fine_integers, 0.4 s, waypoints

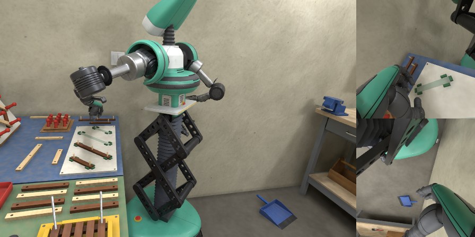R -55 -261 -18, -94 -18 -28, 29 -4 -95, 96, tips 15 -12 123, 21 106 124, 4 106 125, -13 107 122, -28 104 102. L 341 195 86, 12 -3 -99, -20 98 -6, 18, tips 17 -24 107, 17 -70 108, 6 -44 74, -10 -40 66, -21 -39 60. Base. Camera -528 1099 557, 36 -87 -34, -91 -41 9
-5533,-26146,-1792,-13917,-15255,12338,9600,1501,-1204,12307,2109,10568,12423,397,10636,12531,-1252,10671,12161,-2813,10438,10221,34118,19482,8592,-3120,30087,-693,1756,1659,-2425,10652,1708,-6989,10761,648,-4372,7421,-965,-4040,6627,-2136,-3934,5951,0,0,0

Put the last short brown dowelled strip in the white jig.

-5530,-26151,-1783,-13913,-15251,12339,9600,1492,-1200,12307,2112,10562,12425,393,10631,12533,-1256,10666,12164,-2816,10434,10224,43624,6550,4020,-10432,29422,-279,1751,1655,-2433,10650,1723,-7047,10756,650,-4377,7374,-967,-4045,6630,-2118,-3934,5963,8,1,1
